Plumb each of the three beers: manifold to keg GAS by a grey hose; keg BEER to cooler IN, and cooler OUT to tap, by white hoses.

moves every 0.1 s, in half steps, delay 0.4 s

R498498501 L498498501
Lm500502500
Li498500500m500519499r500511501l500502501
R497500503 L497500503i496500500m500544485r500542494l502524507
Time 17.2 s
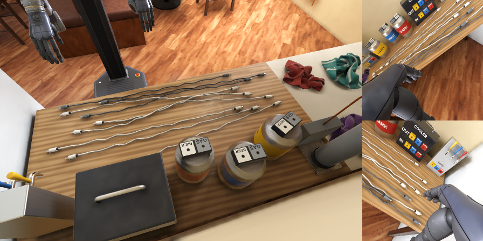C558 R378620408500600500527500404096t515488623i521606624m504606625r487607622l472604602e341628472 L452636485500600500473500596096t515512623i521394624m504394625r487393622l472396602e433645555

Li495500500m501555462r502563467l506554496
Lm502540457r503550448l507560468
Li498500500m502517470l505537455
Ll501510465
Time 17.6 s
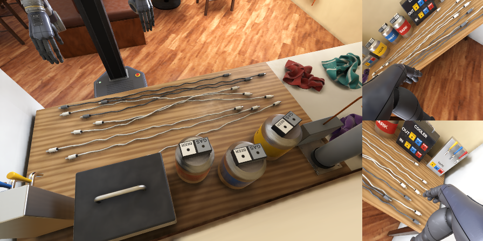C558 R378620408500600500527500404096t515488623i521606624m504606625r487607622l472604602e341628472 L452636485500600500473500596091t515512623i519394624m504417622r487411622l472403606e433645555

Lm500501494l500500486
Lm500500495r500499495l500499494
Rm500498500
Ri498500500m500481499r500489501l500498501 Lr500500498
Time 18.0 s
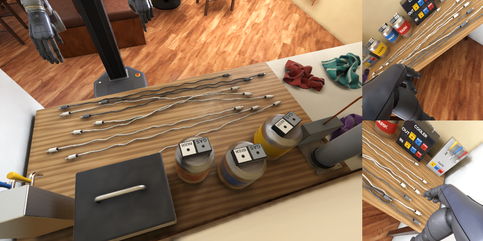C558 R378620408500600500527500404096t515488623i521606624m504606625r487607622l472604602e341628472 L452636485500600500472500596071t515512623i516395624m506457580r490461572l479462570e433645555

Ri496500500m500456485r500458494l502476507 Lr500500499
R498498501i495500500m502445462r502437467l506446496
Rm502460457r503450448l507440468
Ri498500500m502483470l505463455
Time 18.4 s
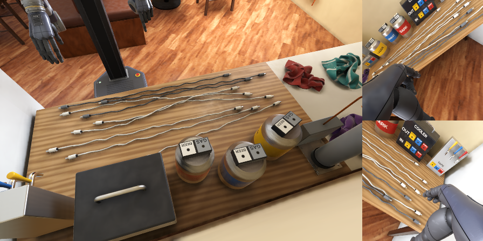C558 R378620408500600500527500404096t515488623i521606624m504604625r487606622l472604602e341628472 L452636485500600500473500596071t515512623i515394624m506457574r490460567l479461560e433645555

Rr501497480l501490465
Rm500499494l500500486
Rm500500495r500501495l500501494
B502501500
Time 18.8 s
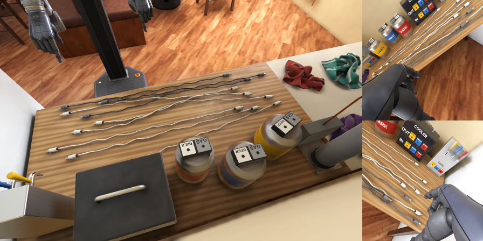C558 R378620408500600500527500404071t515488623i516604624m506544582r490539575l479538576e341628472 L452636485500600500473500596071t515512623i515394624m506457574r490460566l479461560e433645555

Rr500500498 B506505500
Rr500500499 B513511500
B520517500
B526521500
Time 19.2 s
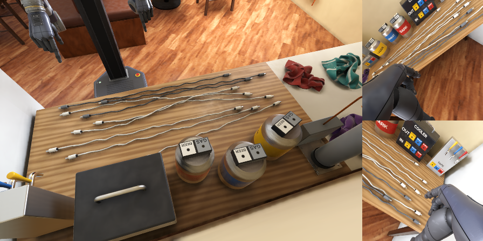C558 R378620408500600500527500404072t515488623i515605624m506543575r490540568l478539561e341628472 L452636485500600500473500596071t515512623i515394624m506457574r490460566l479461560e433645555

B531525500
B537530500
B541534500
B545536500
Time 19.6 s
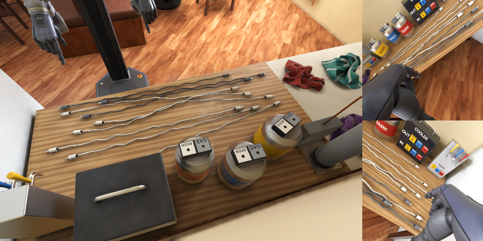C558 R386620402500600500527500404072t515488623i515605624m506543574r490540566l479539560e350628466 L461636479500600500473500596071t515512623i515394624m506457574r490460566l479461560e442645549

B548539500
B551541500
B552543500
B553543500
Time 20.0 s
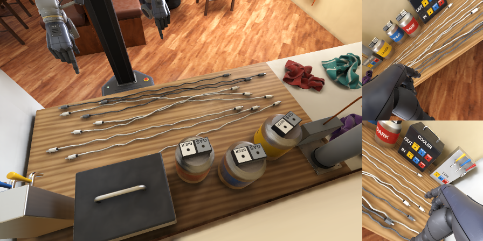C558 R402620390500600500527500404072t515488623i515606624m506543574r490540566l479539560e364628456 L477636467500600500473500596071t515512623i515394624m506457574r490460566l479461560e456645540

B553544500
B553543500
B552542500
B549540500
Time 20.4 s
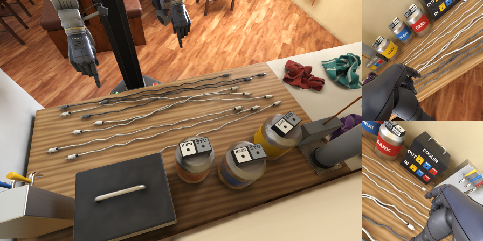C558 R427620373500600500527500404072t515488623i515606624m506543574r490540566l479539560e387628440 L501636451500600500473500596071t515512623i515394624m506457574r490460566l479461560e479645523

B546538500
B542535500
B538531500
B533527500
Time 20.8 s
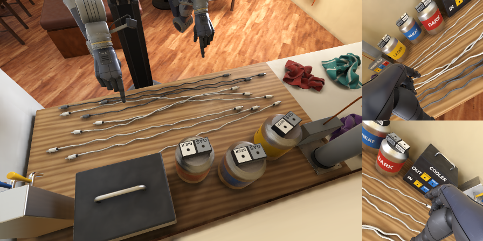C558 R452620356500600500527500404072t515488623i515606624m506543574r490540566l478539560e412628422 L526636433500600500473500596071t515512623i515394624m506457574r490460566l479461560e504645506

B528523500
B523518500
B516513500
B510508500
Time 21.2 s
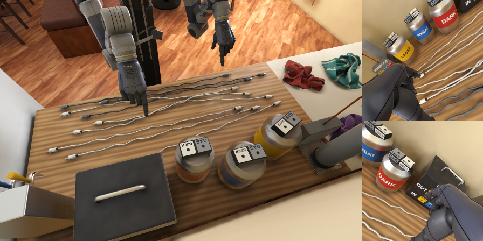C558 R473620342500600500527500404072t515488623i515606624m506543574r490540566l479539560e436628406 L547636419500600500473500596071t515512623i515394624m506457574r490460566l479461560e528645490

hold
hold
hold
hold
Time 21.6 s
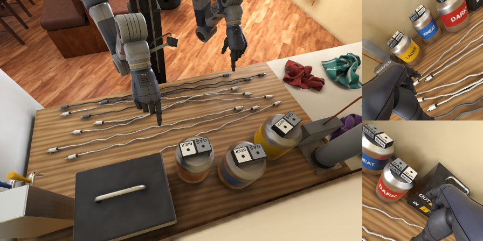C558 R481620336500600501527501404072t515488623i515606624m506543574r490540566l479539560e443628401 L555636413500600500473500596071t515512623i515394624m506457574r490460566l479461560e535645484

hold
hold
hold
hold
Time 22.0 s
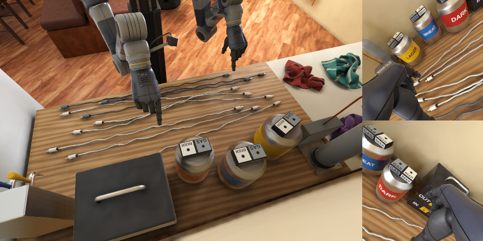C558 R480620337500600500527500404072t515488623i515606624m506543574r490540566l479539560e444628400 L555636413500600500473500596071t515512623i515394624m506457574r490460566l479461560e536645484

hold
R496504501 L498504501e502506499
R498520501e500518500 L498518501e502518499
R498536501e500534500 L498536501e497534499
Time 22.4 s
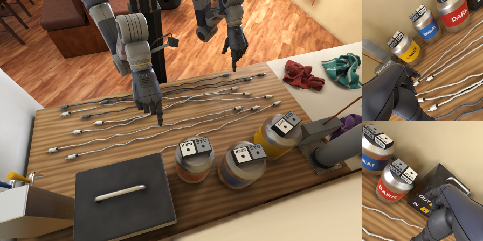C558 R481620336500600500527500404072t515488623i515606624m506543574r490540566l479539560e444628400 L555636413500600500473500596071t515512623i515394624m506457574r490460566l479461560e536645484

R499544503e498542501 L499546503e491544499
R499546503e499544503 L499546503e489546500
R498540501e500540500 L497540503e497542499
R498528501e504534494 L496528501e522534502
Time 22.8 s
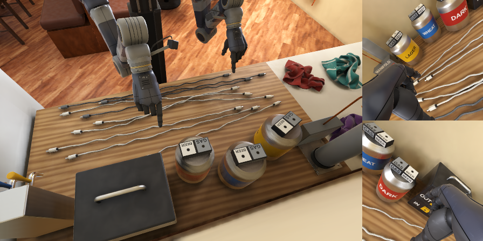C558 R481623336500600500527500404072t515488623i515606624m506543574r490540566l478539560e444630400 L555639413500600500473500596071t515512623i515394624m506457574r490460566l479461560e536647484

L498512501e524516501
R499500503
hold
hold
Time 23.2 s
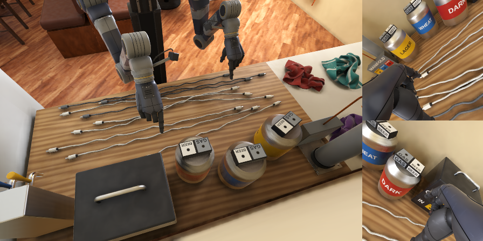C558 R481633336500600500527500404072t515488623i515606624m506543574r490540566l479539560e444640401 L555649413500600500472500596071t515512623i515394624m506457574r490460566l479461560e533657483

R496500501
R494502502t500504501i500496501 L499500503t500496501i500504501
R483504507498500501500t500512501i500489501 L504500505499498498500t500488502i500511502
R468508512497500503500i500488501 L509502505500498494500t500489501i500512501
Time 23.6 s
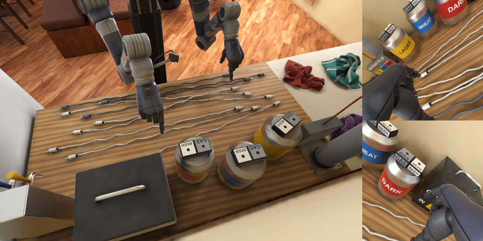C558 R481634336500600500527500404072t515488623i515606624m506543574r490540566l478539560e444642400 L555650413500600500473500596071t515512623i515394624m506457574r490460566l479461560e536659484

R448514520492500512500t500513500i500487500 L509502505499496487500t500488500i500513500e473508491
R431520527486500518500t500512500i500487500 L509502505500494483500t500490500i500511500e451514480
R418526532484500519500t500513500i500487500 L509504505500492478500t500489500i500512500e428516470
R411530535486502518500t500513500i500487500 L513504506501492474500t500488500i500512500e404512465
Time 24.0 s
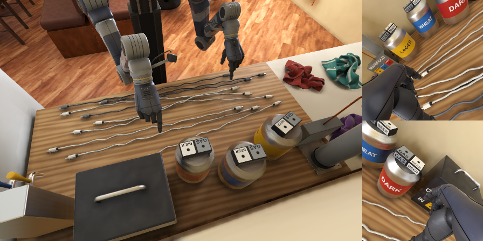C558 R479634337499600499527500404059t515496624i515597625m506543574r490540566l479539560e444643401 L556650413501600500472501596059t515504625i515403626m506457574r490460566l479461560e536659484

R408530534488502520500t500512500i500488500 L517506506502492473500t500489500i500512500e390504461
R410528533491500521500t500510500i500488500 L524508508502492473500t500490500i500512500e387496463
R411530535493500520500t500508500i500496500 L530514510504492473500t500491500i500510500e391488470
R411530535492502518500t500508500i500496500 L537516511506494472500t500491500i500505500e406482479
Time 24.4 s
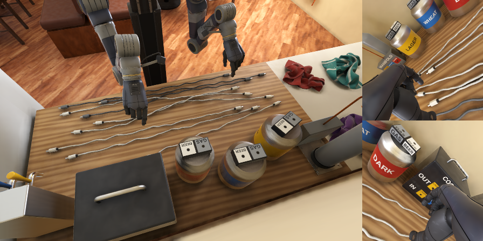C558 R463639342487598489527493404036t515511624i515581625m506543574r490540566l479539560e435651407 L559651414515599500467505594038t515491625i515418626m506457574r490460566l479461560e525662480

R410528533493502520500t500503499i500494499 L544516513506496472500t500496499i500506499
R411526535495500519500t502520494i503476493m500500498r500501498l500500498 L549518515506498472500t502480494i503523492m500500498r500500498l500500498
R411526535495500519500t500504499i500496499m500501500r500501500l501500500 L556518517509500473500t500497499i500503499m500499500r499500500l501500500
R408526534495502521500t501519494i502485494m500500498r500500498l501500498 L561516519511500474500t501485496i502511496m500500499r500500498l500500499
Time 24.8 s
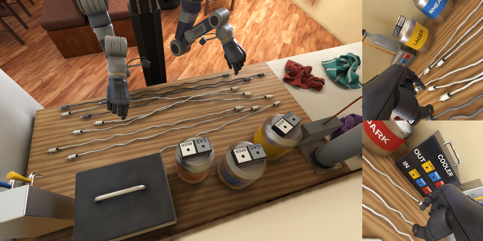C558 R442646349472594482528490405018t515523624i516569625m506543574r490540566l479539560e424659421 L566653416534594504463509593019t515478625i516432626m506457574r490460566l479461560e501661472

R411526535496502523500t499492503i498512504m500500501r500499501l500500501 L566512526511502474500t499507503i498487504m500500501r500500501l500500501
R411526535496502523500t499491503 L566508530512504476500
R413528534497502525500 L557510529513504480500
R418532532498502527500 L545516527512506482500e497500493
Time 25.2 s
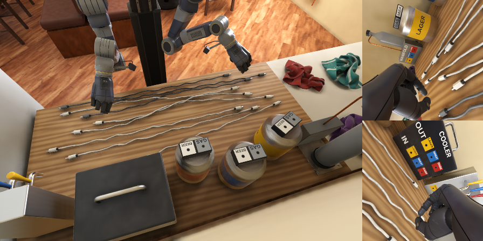C558 R421652356459588478529490405000t516535622i517556622m506544573r490541565l479539559e416662440 L578657420553584511464510593001t516466622i517444622m506456573r490460565l479461559e489658470

R433536526499502526500 L526530518512506487500e479492489
R450538520501502523500 L510540509511504489500
R470540512499502520500 L501538504506502493500
R488540507499502513500 L501532502503502497500
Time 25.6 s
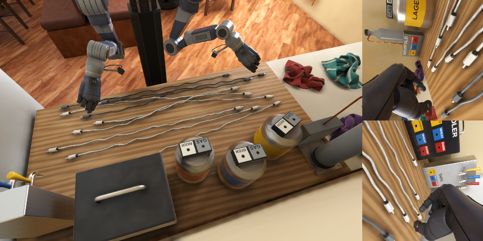C558 R399658364441577477529494405011t515529624i515565626m506544574r490540566l478539560e411659466 L593660426567572517469506595011t515472625i515435625m506456574r490460566l478461560e491658470

R497532503500502506500 L501522502
R499522503 L501514502
L499508503
L498502501
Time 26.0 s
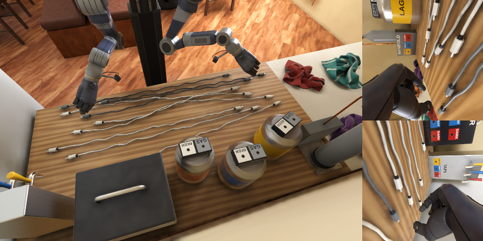C558 R391666367431568477529498404011t515528624i515565626m506544574r490540566l478539560e410655475 L595667428571567520471502596011t515472625i515434625m506456574r490460566l478461560e486656469

R500500500
hold
hold
hold
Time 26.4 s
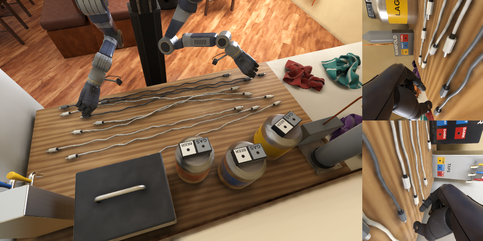C558 R391670367429567478528498404011t515528624i515565626m506544574r490540566l478539560e409654477 L595670428572567520472502596011t515472625i515434625m506456574r490460566l478461560e485656469

R499498503
R499496503
L499498503
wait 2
R494512502501502502500 L496512501500498500500
R491526504501504502500 L492526501
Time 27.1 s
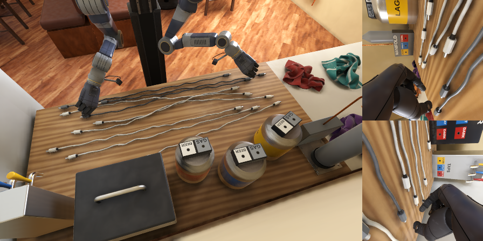C558 R391670367429567478528498404011t515528624i515565626m506544574r490540566l478539560e409654477 L595670428572567520472502596011t515472625i515434625m506456574r490460566l478461560e485656469

R491534504498504501500 L489534500500498500500
R493536505498504501500 L492536501
R495534504 L494534502
R499528503t500505500i500495500 L498528501t500494500i500504500e489494494
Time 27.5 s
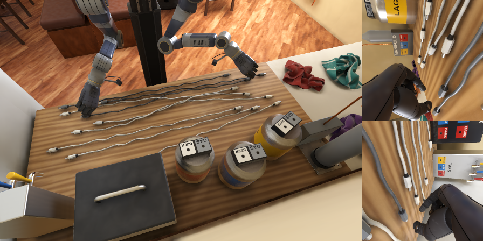C558 R390672367429567479527499404011t515528624i515565626m506544574r490540566l478539560e409654477 L594672428571567520471502596011t515472625i515434625m506456574r490460566l478461560e484655469

R501518502i500494500 L501520502t500493500i500505500e493496494
R501512502t500505500i500494500 L501514502i500505500e497500499
R500506500t500502500i500495500 L500510500500500500500t502494500i501505500e501502502
Rt502511497i502488496m500500499r500501499l501500499 Lt503497499i501502499
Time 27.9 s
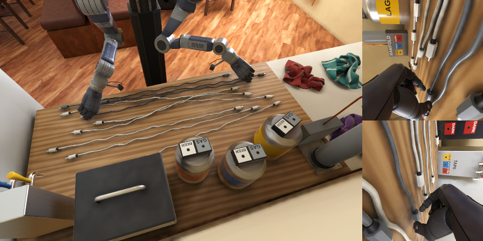C558 R388679368428566480525498403011t515528624i515565626m506544574r490540566l478539560e410653479 L593679428571567521471502596011t515472625i515434625m506456574r490460566l478461560e480653469

Rt503522492i504477490m500500497r500500497l501500497 Lt504485496i502514496m500500499r500500498l501500499
Rt505531486i506470484 Lt505474490i504525490m500500497r500500497l501500497
Rt505529487i506471485m500500497r500500497l501500497 Lt507466485i506531485r500500497
Rt505530487i506470485m500500497r500500497l500500498 Lm500500497r500500497l501500497
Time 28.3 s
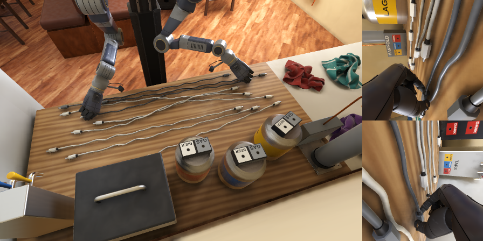C558 R389681368428566480525498403005t514531625i515561626m506543574r490540566l478539560e410653480 L593681428572566521470502595005t512467625i516438626m506457574r490460566l478461560e479653468

Rm500500497r500500497l500500498 Lm500500497r500500497
Rm500500497r500500497l500500498 Lm500500497r500500497l500500498
L501504502m500500497r500500497l500500498
Rm500500497r500501497l500501498 L501494502501502502500
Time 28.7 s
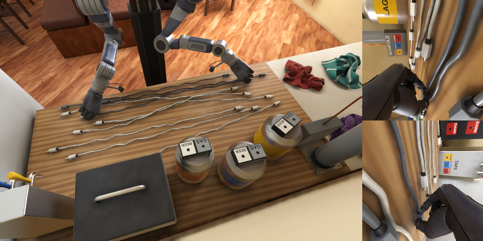C558 R388681368428566480525497403002t514534624i516559625m506544571r490540562l479539556e410653480 L593681428572566521470502595001t511465624i517441625m506456571r490460563l479461557e479653469

L502478499501504502500m500500497r500499497l500499498
Rm500500497l500501498 L505462490500506500500
Rm500500497r499501499 L506458478500508500500m500500497l500499498
L509478468500508500500
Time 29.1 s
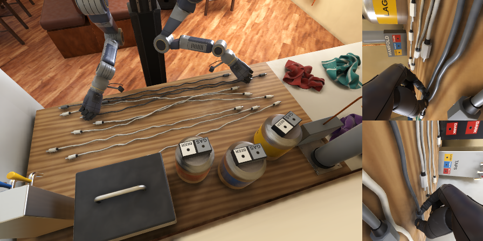C558 R388681368428566480525497403002t514534624i516559625m506544567r491540559l479540553e410653480 L593680428572567521471502596001t510465624i516441625m507456567r490460559l479461554e479653469

L511504463500508500500m500499498r499499499l500499499
Rt505529487m500501499r500502499l500501499 L508522471500506500500
L504528483500506500500
L502524493r500498499e497498497
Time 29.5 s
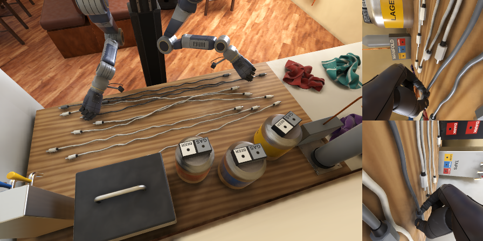C558 R388681368428566480525498403002t514534624i516559625m506544564r490541557l478541552e410653480 L594674424573567517475502597002t511465624i516441625m507456564r490460557l478459552e483655470

L500516500498502501500
L498508501
hold
hold
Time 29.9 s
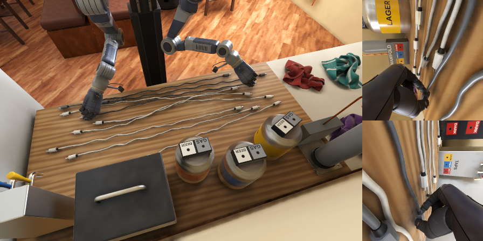C558 R388681368428566480525498403003t514534624i516559625m506545562r490543556l478542551e410653480 L596679418573567514480501598002t511465624i516441625m507455563r490459556l478459551e488657471

hold
L501500502t504483494i503516494
Lt501500500i500501500
Lt500502500i500499500
Lt500502500i499497500
Lt500503500i499497500
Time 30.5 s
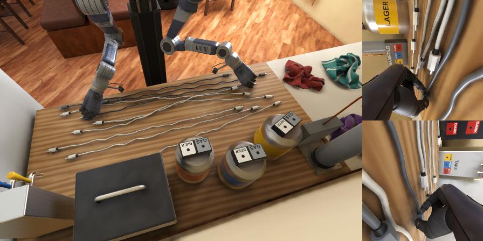C558 R388681368428566480525498403003t515534624i516559625m506545562r490543556l478542551e410653480 L596680418573567513480502598002t511465624i516441625m507455563r490457556l478459551e487657470

Lt501506500i499495500m500500502r500501502l500501502
Lt503504500m500500504r500503503l500501504
Lt503502500i500498500m500501504r500502506l500501503
Lt503500500m500501507r500501504l501501505
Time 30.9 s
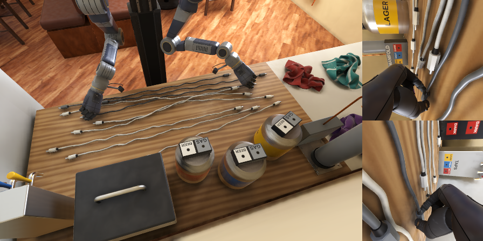C558 R388681368428566480525498403003t515534624i516559625m506545562r490543556l478542551e410653480 L596680418573567513480502598007t511468624i516438626m507455563r490457556l478459551e488657471

Lm500500504
L498498501m499499504r500500502l501501504
Lm499500502r500500502l500500502
L498496501m500500502r500500502
